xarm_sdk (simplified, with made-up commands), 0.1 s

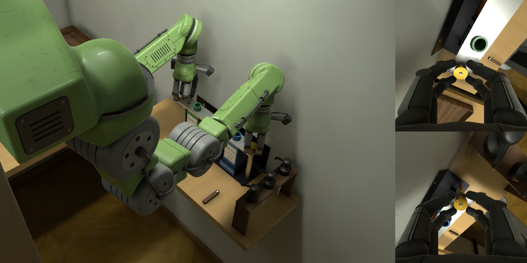R 597 -120 158, 0 0 -100, -78 -62 0, 18, tips 18 -17 147, 18 17 146, -18 17 146, -18 -17 146. L 597 180 158, 0 0 -100, -88 -47 0, 18, tips 18 17 146, 18 -17 147, -18 -17 146, -18 17 147. Base. Camera -161 -617 1089, 51 49 -71, 73 -69 5
right.set_servo_cartesian([597.0, -120.5, 158.1, -179.9, 0.0, -51.7])
right.set_gripper_position(124)
right.move_thumb(18.4, -17.2, 146.7)
right.move_index(18.4, 17.1, 146.3)
right.move_middle(-18.4, 17.1, 146.3)
right.move_ring(-18.4, -17.1, 146.4)
left.set_servo_cartesian([597.0, 179.6, 157.6, -179.8, -0.1, -61.9])
left.set_gripper_position(119)
left.move_thumb(18.4, 16.7, 146.3)
left.move_index(18.4, -17.0, 146.6)
left.move_middle(-18.4, -16.9, 146.4)
left.move_ring(-18.4, 17.0, 146.5)
base.move(0.0, 0.0, 0.0)

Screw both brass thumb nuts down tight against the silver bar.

right.set_servo_cartesian([597.0, -120.6, 158.0, -179.9, 0.0, -52.0])
right.set_gripper_position(114)
right.move_thumb(18.5, -14.6, 146.7)
right.move_index(18.4, 15.1, 146.4)
right.move_middle(-18.4, 15.1, 146.3)
right.move_ring(-18.4, -14.5, 146.4)
left.set_servo_cartesian([597.4, 179.8, 157.8, -179.9, 0.0, -62.2])
left.set_gripper_position(110)
left.move_thumb(18.4, 14.6, 146.3)
left.move_index(18.4, -14.5, 146.6)
left.move_middle(-18.4, -14.9, 146.3)
left.move_ring(-18.4, 14.4, 146.5)
